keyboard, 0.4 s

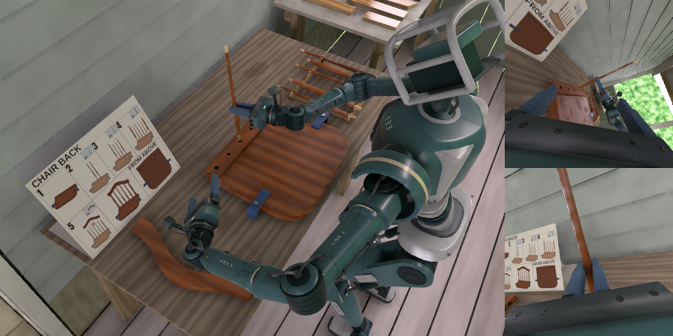R -49 1014 1076, -93 11 35, 36 4 93, 14. L -126 1004 731, -2 8 100, 57 -82 8, 110. Base. Camera 1951, 1 78 63, 100 -1 0

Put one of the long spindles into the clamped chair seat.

R> d1 f10 s1 x14
